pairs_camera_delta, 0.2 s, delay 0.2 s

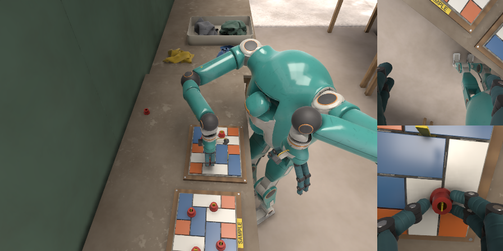R 92 152 1154, 5 71 71, 5 71 -71, 27, tips 0 -23 146, 12 22 146, -12 22 147. L 315 148 821, 5 69 72, -46 -62 63, 126, tips 0 75 145, 12 -74 147, -12 -74 147. Base. Camera 995, -5 -69 -72

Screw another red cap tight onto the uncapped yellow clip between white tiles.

R: position x=-2 y=+0 z=+0 rotation rx=-2.4 ry=-36.1 rz=-36.6 grip=-1 thumb thumb_x=+0 thumb_y=+1 thumb_z=+0 index index_x=+0 index_y=+0 index_z=+0 middle middle_x=+0 middle_y=+0 middle_z=+0 | L: position x=+0 y=+0 z=+0 | base forward=+0 left=+0 turn_left=+0.0
